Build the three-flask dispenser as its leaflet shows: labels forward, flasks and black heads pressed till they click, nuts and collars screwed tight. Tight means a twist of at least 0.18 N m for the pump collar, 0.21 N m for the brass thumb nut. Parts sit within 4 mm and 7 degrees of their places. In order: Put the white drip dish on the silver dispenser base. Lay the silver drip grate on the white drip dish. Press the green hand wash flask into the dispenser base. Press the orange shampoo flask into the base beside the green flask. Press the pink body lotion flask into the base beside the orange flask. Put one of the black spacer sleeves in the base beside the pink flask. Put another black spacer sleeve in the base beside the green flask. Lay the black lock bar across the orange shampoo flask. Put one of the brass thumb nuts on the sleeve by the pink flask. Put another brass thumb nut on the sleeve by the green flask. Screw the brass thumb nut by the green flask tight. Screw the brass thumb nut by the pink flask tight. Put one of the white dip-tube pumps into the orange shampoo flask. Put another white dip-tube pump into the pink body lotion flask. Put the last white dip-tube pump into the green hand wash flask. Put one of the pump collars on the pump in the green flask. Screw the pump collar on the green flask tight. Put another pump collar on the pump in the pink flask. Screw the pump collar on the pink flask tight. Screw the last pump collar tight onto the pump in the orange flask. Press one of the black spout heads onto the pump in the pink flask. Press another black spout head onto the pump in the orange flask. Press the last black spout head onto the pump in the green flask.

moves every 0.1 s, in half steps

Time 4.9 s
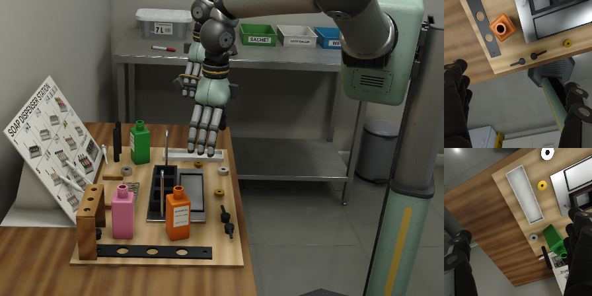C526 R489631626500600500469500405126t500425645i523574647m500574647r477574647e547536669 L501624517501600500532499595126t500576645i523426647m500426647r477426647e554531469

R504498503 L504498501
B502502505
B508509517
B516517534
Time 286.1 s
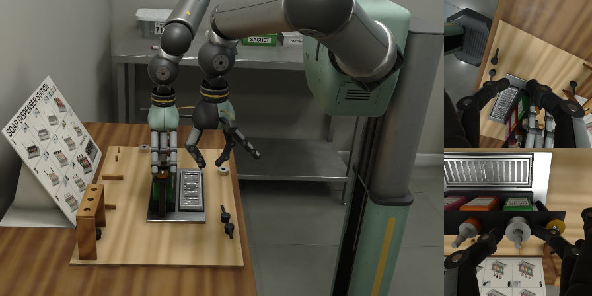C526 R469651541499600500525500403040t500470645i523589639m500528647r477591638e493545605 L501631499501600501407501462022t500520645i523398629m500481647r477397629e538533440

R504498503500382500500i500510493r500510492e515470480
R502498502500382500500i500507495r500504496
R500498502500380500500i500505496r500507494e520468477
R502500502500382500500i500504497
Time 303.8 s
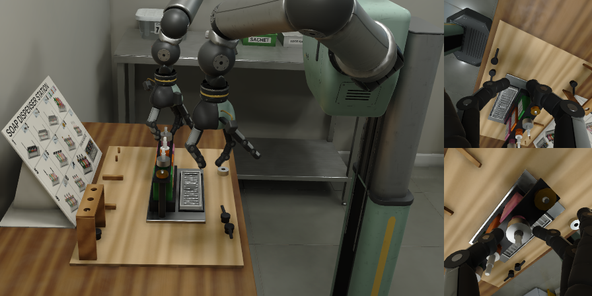C526 R467649576500600500557500582039t500471645i523586641m500528646r477589640e494540635 L501631499501600501407501462022t500520645i523398629m500481647r477397629e538533440

R502498502498384502500i500517489r500512491
R502498502500386502500t500499500i500511492m500501500r500506495
R504498503500384502500i500507494r500504497e501494490
R504500501500382500500r500504496e498504498
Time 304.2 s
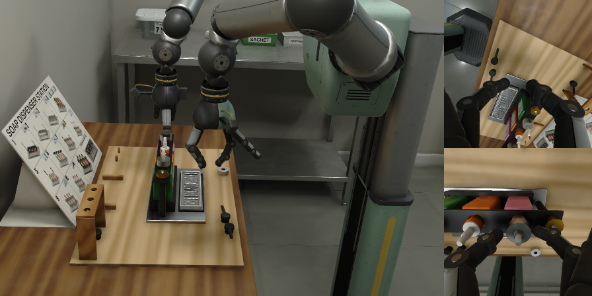C526 R467649576499600500474500597040t500470645i523600631m500528646r477596635e495535632 L501631499501600501407501462022t500520645i523398629m500481647r477397629e538533440

R502502502500386500500t500501500i500502498m500499500r500508493e498504498
R502502502500384500500t500504500m500496500
R502500502500392500500
R504498503500430500500t500504500m500496500
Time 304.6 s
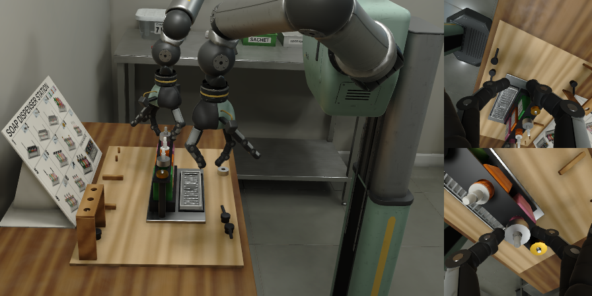C526 R467650576500600500413500549034t500473645i523600632m500525646r477600632e496533630 L501631499501600501407501462022t500520645i523398629m500481647r477397629e538533440

Rt500504500m500496500
Rm500496499r500502498
Rt500508498i500499500m500487496r500499500
Rt500512496i500496503m500480493r500496503
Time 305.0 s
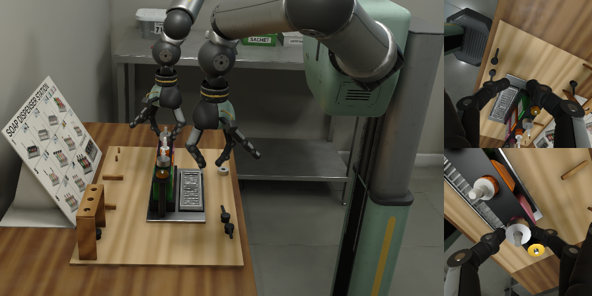C526 R467650576500600500411500545030t500475645i523597634m500523646r477597634e496532629 L501631499501600501407501462022t500520645i523398629m500481647r477397629e538533440

Rt500513495i500494505r500495504
R501498504t500515495i500495503m500479493r500496503
Ri500497502r500497502
Ri500497502m500478492r500498501
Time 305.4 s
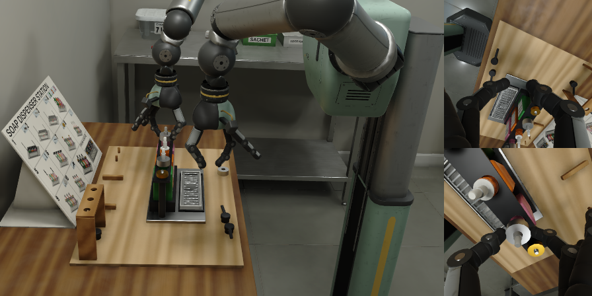C526 R467650576500600500411500545029t500476644i523591639m500522646r477589640e496532630 L501631499501600501407501462022t500520645i523398629m500481647r477397629e538533440

Rt500516495i500494504m500477492
Ri500495503r500501499
Ri500497502
R501498504500526500500i500499501
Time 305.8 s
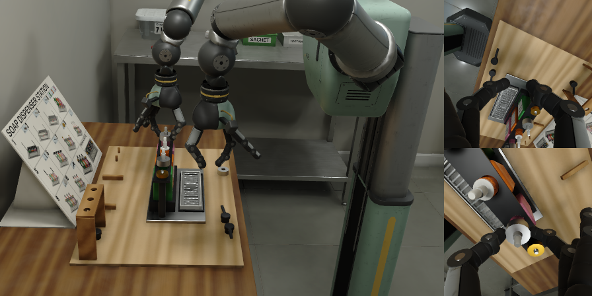C526 R467650576500600500412500547029t500475644i523586642m500522646r477584643e496532630 L501631499501600501407501462022t500520645i523398629m500481647r477397629e538533440

R501500504500572500500e486534526
R502500502500604500500i500501499
R503500505500616500500i500502498
R504500503500618500500
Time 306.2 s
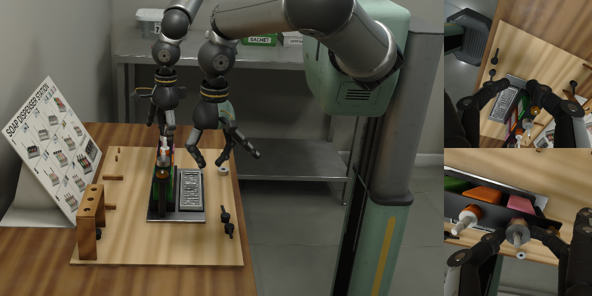C526 R467650576500600500469500595029t500475645i523584643m500522646r477584643e494539635 L501631499501600501407501462022t500520645i523398629m500481647r477397629e538533440

R504500503500616500500
R504500503500616500500
R504500503500616500500
R504500501500618500500
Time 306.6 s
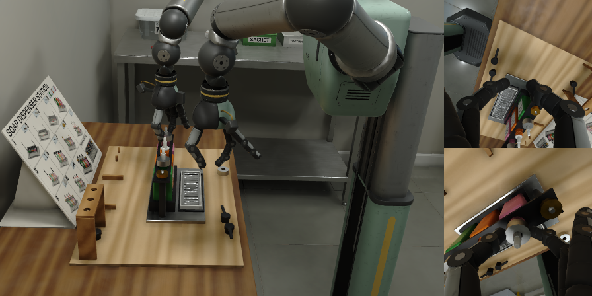C526 R467650576500600500552500585029t500476645i523583643m500522646r477584643e492546639 L501631499501600501407501462022t500520645i523398629m500481647r477397629e538533440

R502500500500618500500e496516501
R502500500500618500500
R502498500500618502500
R502500500500616500500e496520501
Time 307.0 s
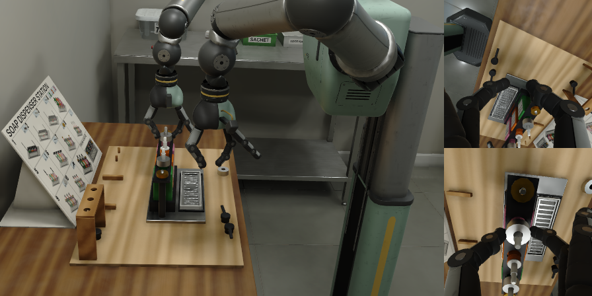C526 R467650576499600500599501514029t500476645i523583643m500522646r477584643e491550640 L501631499501600501407501462022t500520645i523398629m500481647r477397629e538533440

R502500500500614500500e498508500
R500500500500616500500e499498492
R500500500500616500500
R500498500500590502500t500508498i500503498m500488497r500502499e498510500
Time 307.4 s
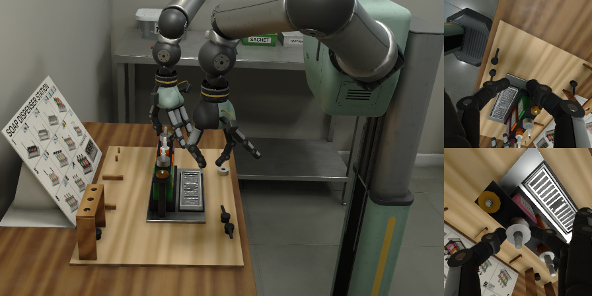C526 R467650576500600500576500435029t500476645i523583644m500523646r477584643e491552640 L501631499501600501407501462022t500520645i523398629m500481647r477397629e538533440

R500498500500544502500t500499500i500501500m500499500r500501500
R500496500500484500500m500501500
R500498502500428500500
R502498502500396500500t500499500r500499500e503476490
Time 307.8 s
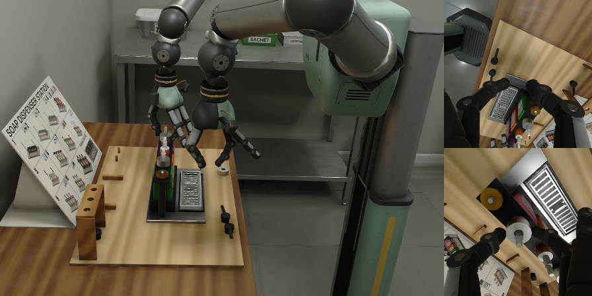C526 R467650576500600500589500455033t500475645i523584643m500525647r477584643e491551640 L501631499501600501407501462022t500520645i523398629m500481647r477397629e538533440

R502498502500386500500m500500499r500501500
R502496502500382500500t500496500i500503498m500503500r500504498
R504496503500384500500m500503500e506472487
R502496502500382500500i500503498r500503498
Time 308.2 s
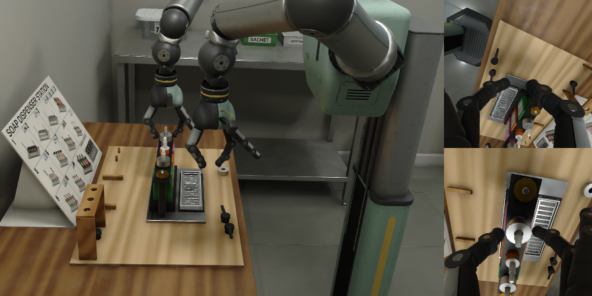C526 R467650576500600500592500540039t500471645i523586642m500528647r477588641e492545638 L501631499501600501407501462022t500520645i523398629m500481647r477397629e538533440

R502498502498382500500i500509494r500507495
R502500502498386500500t500499500i500511492r500509493e508472485
R504498503500384500500i500510493r500507495
R502496502500382502500i500508494r500510492
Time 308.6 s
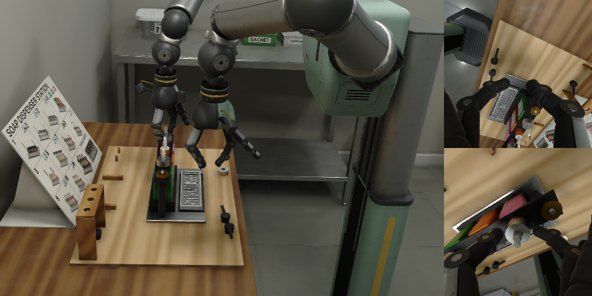C526 R467650576500600500529500596040t500470645i523597634m500528647r477592638e494538634 L501631499501600501407501462022t500520645i523398629m500481647r477397629e538533440

R502498500500386500500i500506495r500510492
R504500503500382500500i500504496r500507494e502490488
R502500502498384500500
R502502502498384500500t500503500m500496500r500503497e498502498
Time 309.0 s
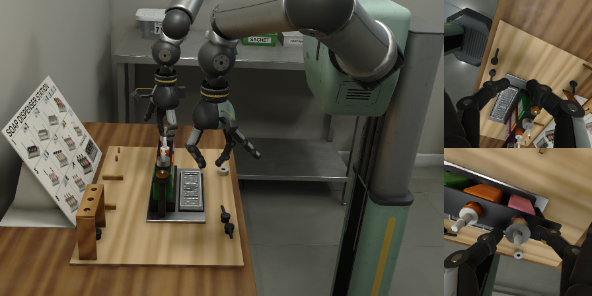C526 R466650576500600500445500583040t500470645i523599633m500528647r477600631e495534632 L501631499501600501407501462022t500520645i523398629m500481647r477397629e538533440

R502502502500384500500t500505500m500495500
R504500503500410500500m500495500r500502498
R504498503500454502500t500501500m500499500
Rt500504499i500504497m500494498r500499501
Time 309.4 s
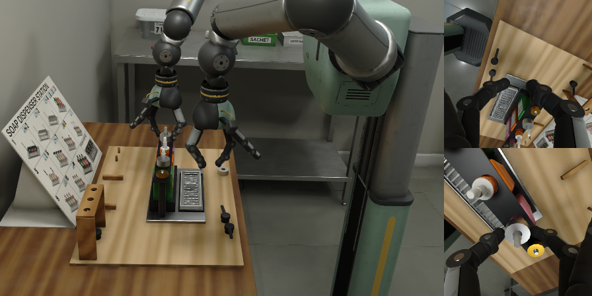C526 R467650576499600500410499545033t500473645i523598633m500524647r477602629e496533630 L501631499501600501407501462022t500520645i523398629m500481647r477397629e538533440

Rt500510497i500501499m500485495r500495504
Rt500515495i500497502m500477491r500494505
R502498502500526500500t500515495i500494505r500494505
R502498502500572500500t500517495i500494505m500478492r500494505
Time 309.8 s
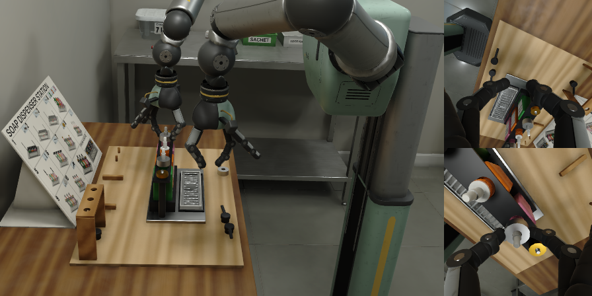C526 R467650576499600500418499557029t500475644i523596635m500521646r477596634e496533631 L501631499501600501407501462022t500520645i523398629m500481647r477397629e538533440

R502498502500606500500i500493505r500493505
R502498502500616500500t500516495r500493504
R502498502500616500500r500493504
R500498502500616500500i500495503m500477491r500493504
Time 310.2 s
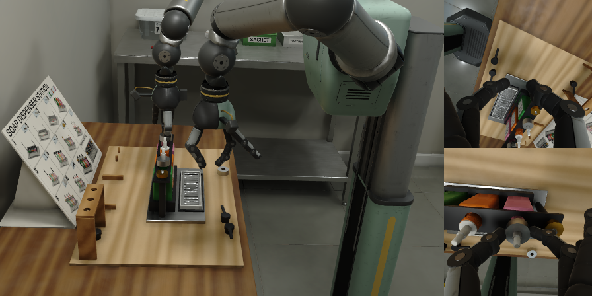C526 R467650576500600500489500599028t500476644i523589639m500522646r477588640e493540635 L501631499501600501407501462022t500520645i523398629m500481647r477397629e538533440

R500498502500618500500i500495503r500493504
R502498502500618502500i500495503r500493504
R500498502500616502500i500496502r500493503
R500500502500616500500e495524507
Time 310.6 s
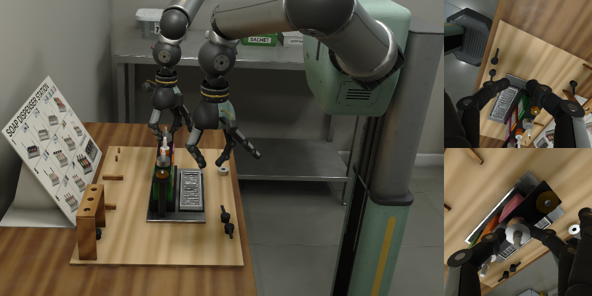C526 R467651576500600500570500572028t500476644i523583643m500522646r477579644e492547639 L501631499501600501407501462022t500520645i523398629m500481647r477397629e538533440

R500500502500618500500
R500498502500616500500i500497501
R500498502500616500500e495522503
R500498502500618500500i500497501e499504496
